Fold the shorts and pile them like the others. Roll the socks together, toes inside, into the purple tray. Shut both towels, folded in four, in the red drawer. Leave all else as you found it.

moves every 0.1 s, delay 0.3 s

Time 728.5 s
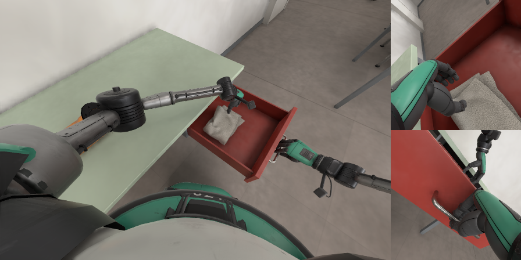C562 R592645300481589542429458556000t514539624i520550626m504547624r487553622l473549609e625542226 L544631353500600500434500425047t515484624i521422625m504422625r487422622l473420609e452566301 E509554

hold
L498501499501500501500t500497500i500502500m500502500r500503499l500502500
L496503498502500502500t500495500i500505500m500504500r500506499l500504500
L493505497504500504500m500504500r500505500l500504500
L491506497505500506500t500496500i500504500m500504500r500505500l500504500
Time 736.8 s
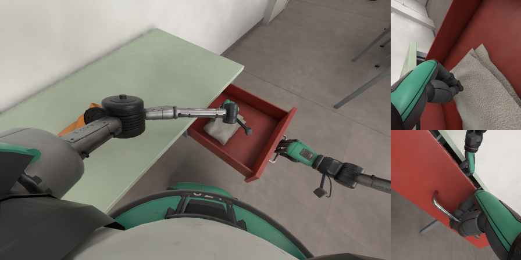C562 R592645301481589542429458556000t514539624i520550626m504547624r487553622l472549609e625542226 L535641345475594523434501425000t513450621i522452625m503450625r488452621l473451609e452570298 E509554

L500506500t499505501i499497501m500501500
Lt500498499i498505498m501503499r500504500l500504500
Lt503482491i497514494m501507497
L500500500t506468480i495522488m502511494
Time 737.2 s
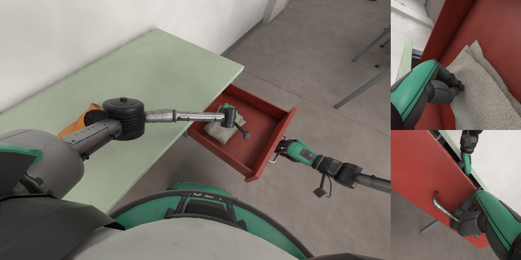C562 R592646301481589542429458556000t514539624i520550626m504547624r487553622l472549609e625542226 L534645344474594523435500424000t514451621i524452625m503450625r487449622l473447609e451571297 E509554

Lt507467479i498523487m502512493
hold
L500501500
L500503500t509467479i497521488
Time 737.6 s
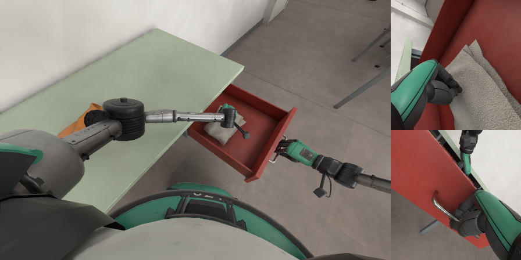C562 R592646301481589542429458556000t514539624i520550626m504547624r487553622l472549609e625542226 L534645344474594523435500424000t511451621i519455624m504449626r487453622l473451609e451571297 E509554

L500505500
L500505500i497521488
L500504499
hold
